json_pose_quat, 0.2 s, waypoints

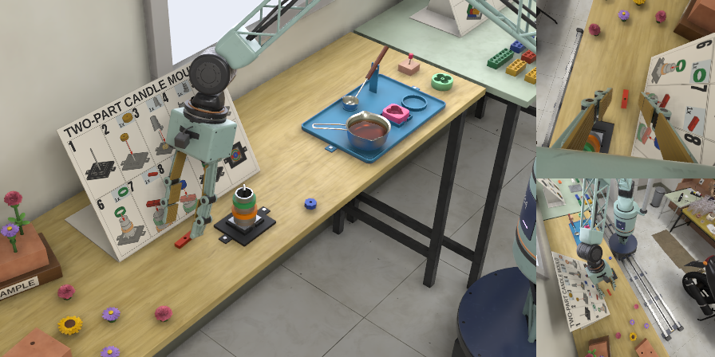R 948 296 64, 18 30 -94, 84 -54 -1, 67. Camera 658 1598 1253, 6 -77 -63, -100 -8 0
{"arm": {"position": [0.948, 0.296, 0.064], "rotation": [0.088, -0.865, -0.470, -0.155], "gripper": 0.067}}

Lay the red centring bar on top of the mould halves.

{"arm": {"position": [0.949, 0.296, 0.062], "rotation": [0.090, -0.864, -0.469, -0.159]}}
